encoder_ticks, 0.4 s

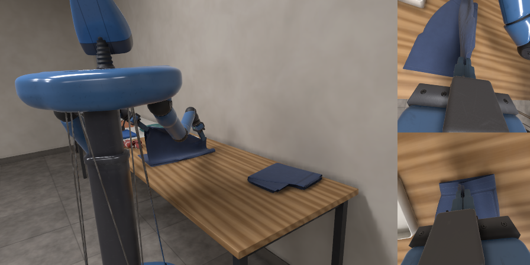R joints 15 47 63 -17 -93 44, 703 -447 93, 18 -36 -92, -89 -46 0, 6. L joints -19 27 118 38 -108 -14, 520 -74 231, 23 -70 -67, -87 -46 18, 4. Torso joints 582. Base. Camera -1240 -339 628, 97 -4 -24, -5 -100 -5
2214,2581,2765,1850,987,2551,6,1832,2359,3392,2481,825,1886,4,582,0,0,2048

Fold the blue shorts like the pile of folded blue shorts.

2214,2581,2761,1848,991,2552,7,1838,2362,3383,2486,824,1882,0,582,0,0,2048
